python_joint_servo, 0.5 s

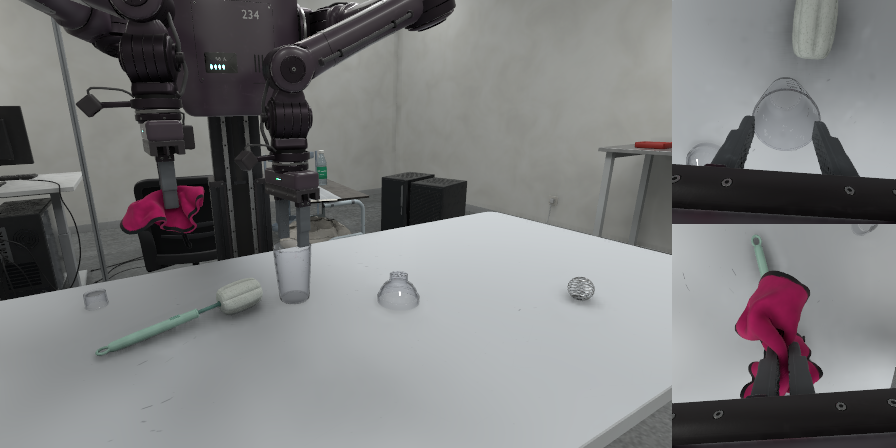R joints 108 41 -115 124 -72 3 69, 383 -149 213, 1 0 -100, -98 -18 -1, 8. L joints 95 20 -117 111 -64 -5 -73, 371 48 126, 0 -1 -100, -95 -31 0, 57. Torso joints 770. Base. Camera 1037 -98 336, -91 31 -27, 33 94 -2
right.servo_j([1.884, 0.723, -2.009, 2.157, -1.253, 0.061, 1.210])
right.gripper.move(0.008)
left.servo_j([1.656, 0.340, -2.048, 1.936, -1.111, -0.086, -1.266])
left.gripper.move(0.057)
torso.move(0.770)
base.move(0.000, 0.000, 0.000)

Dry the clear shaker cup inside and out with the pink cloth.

right.servo_j([1.862, 0.673, -1.996, 2.142, -1.245, 0.050, 1.250])
right.gripper.move(0.004)
left.servo_j([1.579, 0.773, -2.103, 2.151, -0.678, -0.271, -1.629])
left.gripper.move(0.103)
